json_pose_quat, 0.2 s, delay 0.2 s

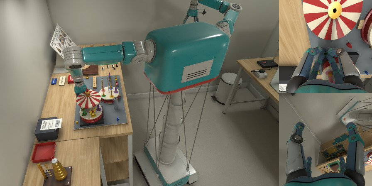R 447 -370 381, 0 0 -100, 0 100 0, 126, tips 0 -73 123, 72 0 123, 0 72 123, -72 0 123. L 271 577 76, 0 0 -100, 49 -87 0, 7, tips 0 10 123, 10 0 123, 0 -11 123, -10 0 123. Base. Camera -811 673 1010, 68 -33 -65, -42 -91 2
{"right": {"position": [0.447, -0.370, 0.381], "rotation": [0.001, 0.000, -1.000, 0.000], "gripper": 0.126, "thumb": [0.000, -0.073, 0.123], "index": [0.072, 0.000, 0.123], "middle": [0.000, 0.072, 0.123], "ring": [-0.072, 0.000, 0.123]}, "left": {"position": [0.271, 0.577, 0.076], "rotation": [0.001, -0.968, -0.252, 0.002], "gripper": 0.007, "thumb": [0.000, 0.010, 0.123], "index": [0.010, 0.000, 0.123], "middle": [0.000, -0.011, 0.123], "ring": [-0.010, 0.000, 0.123]}, "base": [0.000, 0.000, 0.000]}

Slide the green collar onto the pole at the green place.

{"right": {"position": [0.447, -0.371, 0.381]}, "left": {"position": [0.269, 0.527, 0.138], "rotation": [0.002, -0.922, -0.386, 0.002], "gripper": 0.000, "thumb": [0.000, 0.004, 0.120], "index": [0.002, 0.000, 0.119], "middle": [0.000, -0.004, 0.119], "ring": [-0.002, 0.000, 0.119]}}
